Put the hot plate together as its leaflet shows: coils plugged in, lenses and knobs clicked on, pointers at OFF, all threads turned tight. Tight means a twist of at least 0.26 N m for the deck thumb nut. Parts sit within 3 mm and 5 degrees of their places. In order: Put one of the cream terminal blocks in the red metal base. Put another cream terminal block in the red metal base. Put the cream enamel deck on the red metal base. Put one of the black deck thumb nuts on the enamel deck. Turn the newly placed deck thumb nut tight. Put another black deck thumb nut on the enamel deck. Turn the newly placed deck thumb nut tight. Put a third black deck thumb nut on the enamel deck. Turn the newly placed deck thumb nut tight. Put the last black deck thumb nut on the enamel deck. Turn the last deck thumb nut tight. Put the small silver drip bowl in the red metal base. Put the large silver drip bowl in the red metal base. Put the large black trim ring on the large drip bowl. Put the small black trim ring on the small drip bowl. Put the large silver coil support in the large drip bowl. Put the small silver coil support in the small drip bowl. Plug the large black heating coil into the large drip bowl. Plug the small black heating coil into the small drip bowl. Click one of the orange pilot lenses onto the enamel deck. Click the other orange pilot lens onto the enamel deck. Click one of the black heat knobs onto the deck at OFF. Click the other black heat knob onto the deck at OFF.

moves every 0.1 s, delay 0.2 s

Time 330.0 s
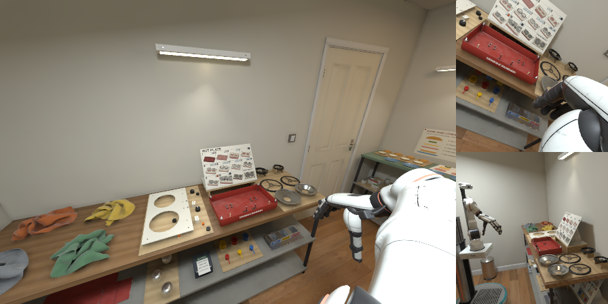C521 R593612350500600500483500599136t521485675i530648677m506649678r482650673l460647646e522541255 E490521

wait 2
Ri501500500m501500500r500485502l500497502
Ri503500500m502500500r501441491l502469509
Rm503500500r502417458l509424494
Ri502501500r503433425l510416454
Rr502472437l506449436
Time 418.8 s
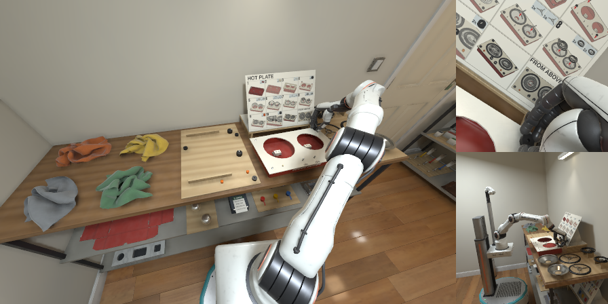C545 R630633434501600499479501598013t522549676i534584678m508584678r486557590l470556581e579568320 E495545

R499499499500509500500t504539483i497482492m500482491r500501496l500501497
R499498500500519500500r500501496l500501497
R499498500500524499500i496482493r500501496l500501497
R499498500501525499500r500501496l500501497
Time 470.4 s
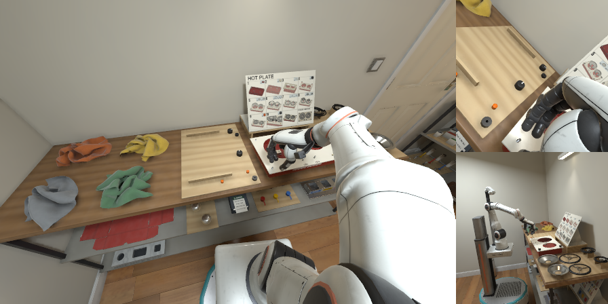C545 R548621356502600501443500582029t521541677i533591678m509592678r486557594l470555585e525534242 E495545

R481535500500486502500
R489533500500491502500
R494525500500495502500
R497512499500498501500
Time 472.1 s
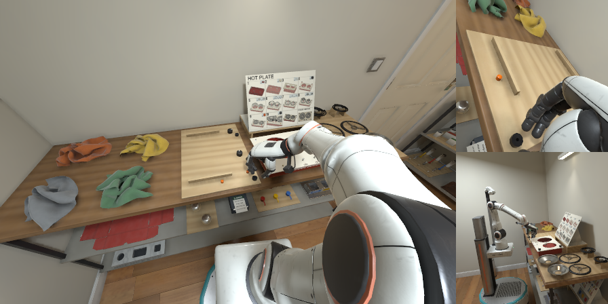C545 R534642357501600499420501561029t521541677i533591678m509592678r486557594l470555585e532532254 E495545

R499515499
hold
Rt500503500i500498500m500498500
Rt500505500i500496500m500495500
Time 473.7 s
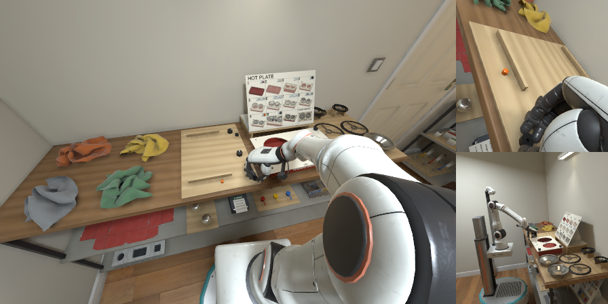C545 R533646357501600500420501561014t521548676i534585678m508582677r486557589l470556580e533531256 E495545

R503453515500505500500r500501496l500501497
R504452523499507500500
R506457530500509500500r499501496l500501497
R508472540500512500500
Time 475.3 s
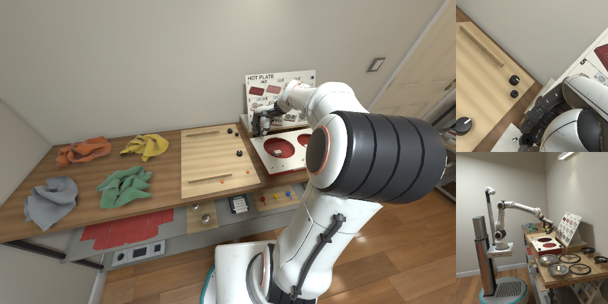C545 R541624409500600500461501592014t522548677i534585678m509582677r486560579l469560572e540533282 E495545

R500500500501501500500
R498502501
R494508503
R493512504
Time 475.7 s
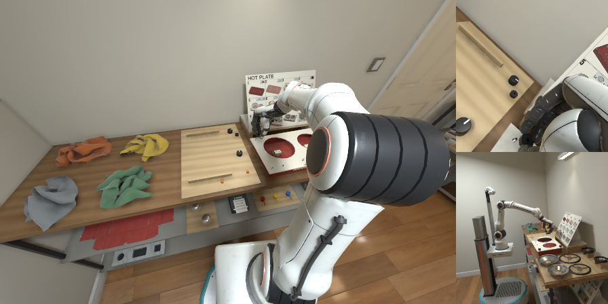C545 R541624409501600501462500592014t522548677i534585678m509582677r486560579l469560572e539533282 E495545

R495513503500501499500
R498510501
R500506499501500500500
R500503499
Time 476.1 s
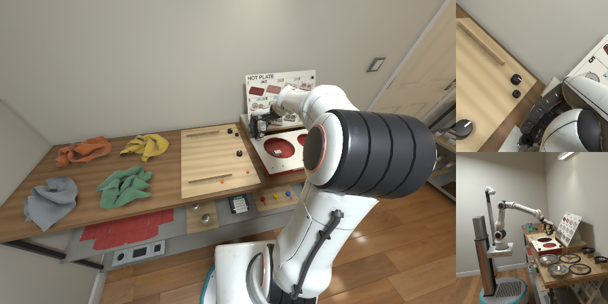C545 R539629410501600500462500593014t522548677i534585678m509582677r486560579l469560572e539534284 E495545

hold
R499500499
R500499498
R502499498
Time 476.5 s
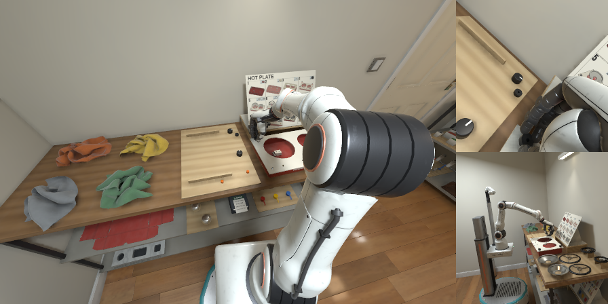C545 R539631410501600501462500593014t522548677i534585678m509582677r486560579l469560572e539534284 E495545

R503499500i497487496r499501500
hold
R500500501
R499500501
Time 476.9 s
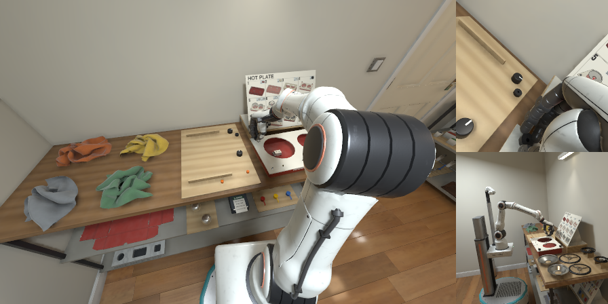C545 R539631410501600501462500593014t522548677i534585678m509582677r485561579l469560572e540534284 E495545

R499500500
R500500499
hold
R501500499
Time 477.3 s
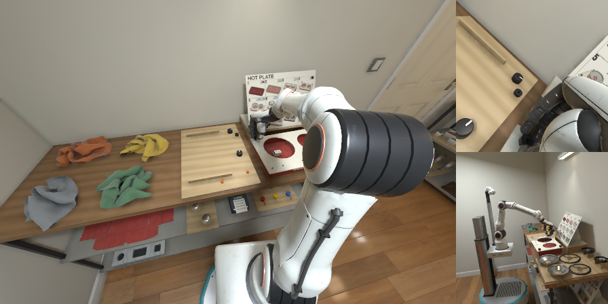C545 R539631410501600501462500593014t522548677i534585678m509581677r485561580l469560572e539534285 E495545

R501501500
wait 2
Rt501517495i498490497m500494498
Rt500506498i499497499m500498499
Rt500499500i500501500m500501500
Rt500499500i500501500m500501500
R500501499t500499500i500502500m500502500
R500501499t500498500i500502500m500503500
Rt500497500i500504500m500504500
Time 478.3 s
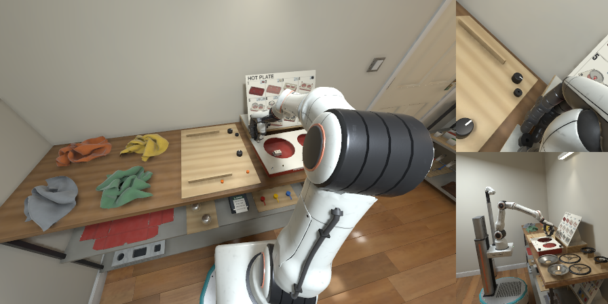C545 R539632411501600501462500593018t522545677i534587678m509583677r485561580l469560572e539534285 E495545

Ri500503500
Ri500501500m500503500r500500504l501497503
Rt499500500m500503501r501499506l500498504
R499499497t499501500r501495507l500497508
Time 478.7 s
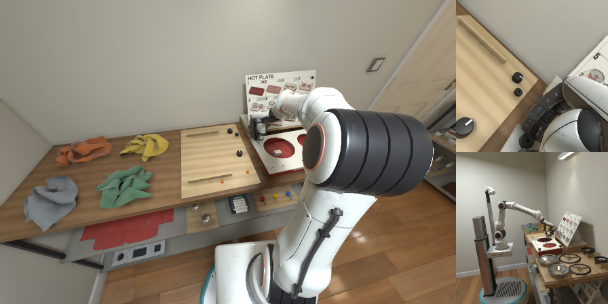C545 R539632411501600501462500593025t522542677i534590678m509587677r485561581l469559573e539534285 E495545

R490499490r501498507l500499505
R486499486r499501505
R508499496r499501505l501500502
R532500510l501500502
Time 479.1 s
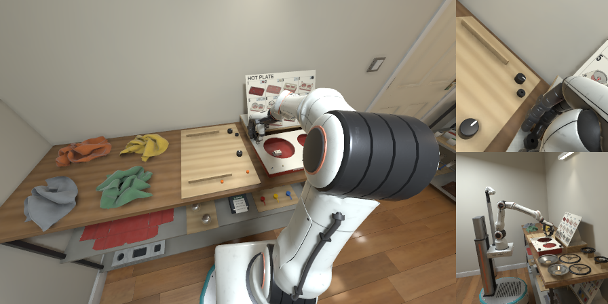C545 R535632408501600501462499593027t521543677i534590678m509593679r486558590l469556580e538533282 E495545

R524500517m500494498l501500502
R500500514m500498499r500499501l501500502
R478499502i499498499
R470499490m500501500l500499501
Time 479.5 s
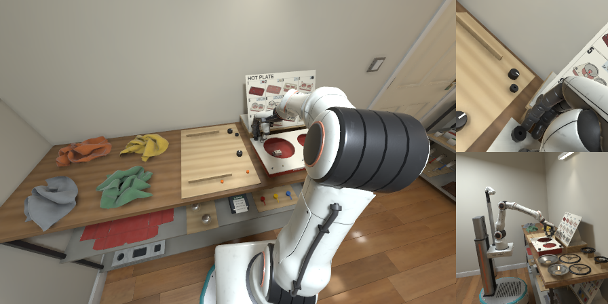C545 R543632412501600501462500592025t521543677i534590678m509589678r486558593l469556583e540534286 E495545

R479499482
R495499481t505505499
R521499495
R537500511t501500500
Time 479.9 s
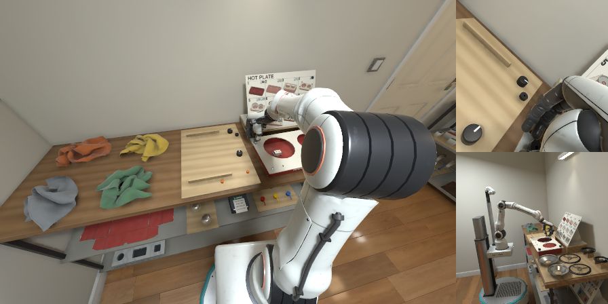C545 R534632407502600501462500593026t521543677i533589678m509591678r486557594l469555584e538533281 E495545

R525501518t500499500m499494498l501500501
R500500514
R478499502i500498500
R470499490m500500501
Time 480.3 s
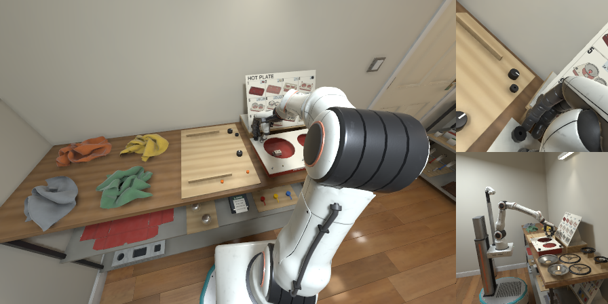C545 R542632413501600500462500592025t522543677i533590678m509589677r486557594l470555584e540535288 E495545

R478499481
R495499482t504505499
R521499495t501502500
R538499511t500501500m500498499
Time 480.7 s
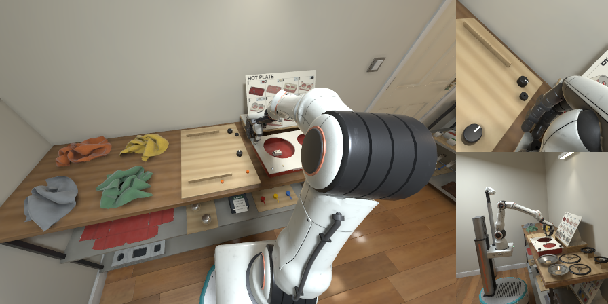C545 R534632407502600501462499593026t521543677i534589678m509591679r486557594l470555585e538533281 E495545

R526500517m499494497
R500500515
R478500503
R470499490m500501501
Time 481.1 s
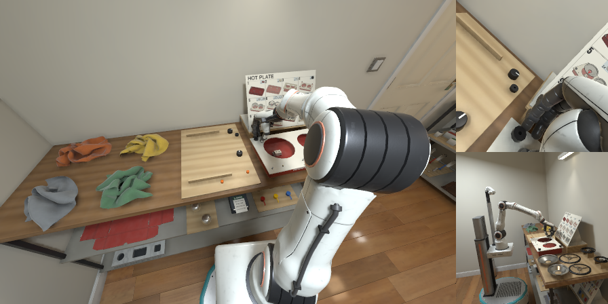C545 R542632413501600501462500592024t522544677i534590678m509589677r486557594l470555585e540535288 E495545

R478499481t504502500
R494499481t505505499
R521499495
R538499511
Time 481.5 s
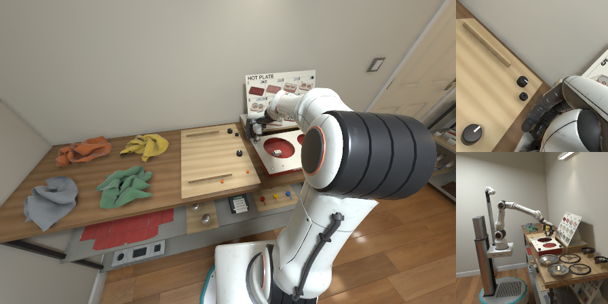C545 R534632408502600501462500593026t521543677i534589678m509590678r486557594l470555585e539533283 E495545

R525500517t500499500m500494498
R500500514m500498499
R478499502
R470499490
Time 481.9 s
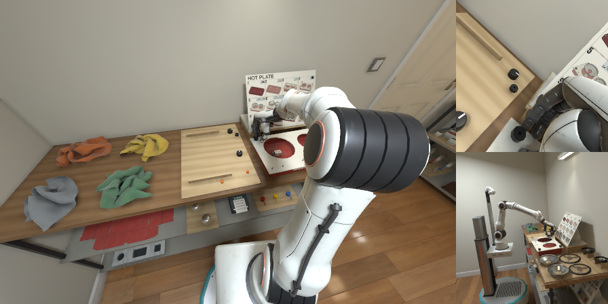C545 R542632413501600501462500593025t522543676i534590678m509589678r486557594l470555585e540535288 E495545

R478499481
R494499481t504505500
R521499495t501502500
R538499511t500501500
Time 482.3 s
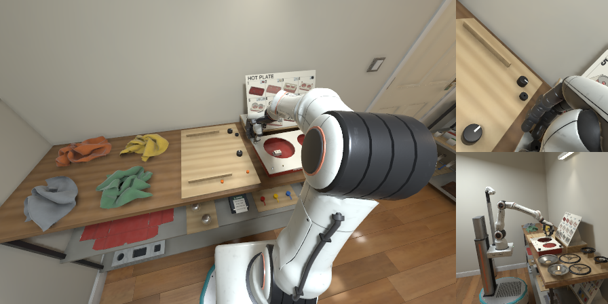C545 R534632407502600501462499593026t522543676i534589678m509591678r486557594l470555585e538533281 E495545

R525500517t499500500
R500500515
R478500502
R470499490
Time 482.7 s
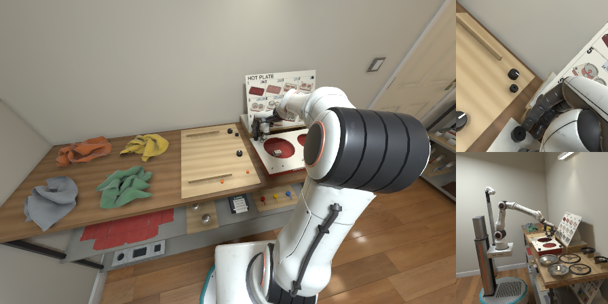C545 R543632412501600501462500592025t522543677i534590678m509590678r486557594l470555585e540534286 E495545

R478499481t504502500
R495499481t505505499
R521499495
R537499511
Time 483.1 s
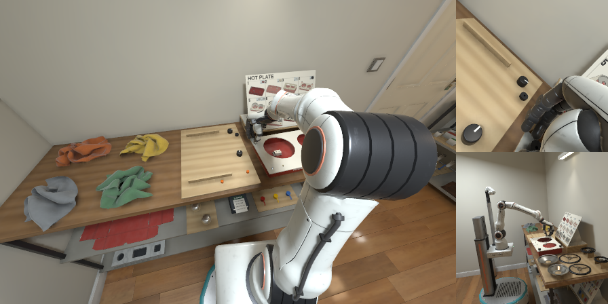C545 R534632407502600501462499593026t521543677i534589678m509592678r486557594l470555585e538533281 E495545

R525500517t499499500m500494498
R501500515
R478500503m501500500
R470499490m500501500
